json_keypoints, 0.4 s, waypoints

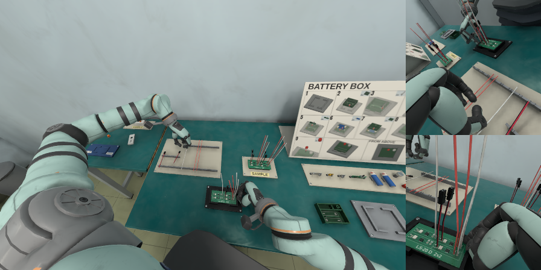R 342 53 25, -9 54 -83, 96 28 8, 0, tips 18 37 68, 14 42 105, 5 37 63. L 408 318 71, -25 -3 -97, -12 99 0, 2, tips 14 -29 90, 15 -49 92, 6 -37 62. Base. Head 29 39. Camera 163 42 532, 55 37 -75, 47 -88 -9
{"right": {"points": [352.8, -12.5, 125.6, 332.3, 49.9, 24.6, 351.4, 55.4, 26.1], "thumb": [17.7, 36.7, 67.7], "index": [14.2, 41.7, 105.1], "middle": [5.0, 36.8, 62.8]}, "left": {"points": [438.2, 321.3, 187.2, 406.8, 328.5, 71.1, 409.3, 307.0, 71.1], "thumb": [14.1, -28.9, 90.5], "index": [15.1, -49.3, 92.0], "middle": [5.7, -36.8, 61.8]}, "base": [0.0, 0.0, 0.000], "head": [0.498, 0.681]}

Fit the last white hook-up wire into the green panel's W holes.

{"right": {"points": [354.0, -12.0, 123.8, 333.6, 50.2, 22.7, 352.7, 55.7, 24.2], "thumb": [17.9, 37.6, 68.1], "index": [12.2, 52.5, 107.0], "middle": [4.9, 36.8, 62.7]}, "left": {"points": [440.9, 320.0, 176.5, 407.8, 318.0, 60.7, 415.9, 298.3, 60.7], "thumb": [14.1, -29.7, 90.5], "index": [14.8, -49.2, 91.9], "middle": [5.7, -37.0, 61.9]}}
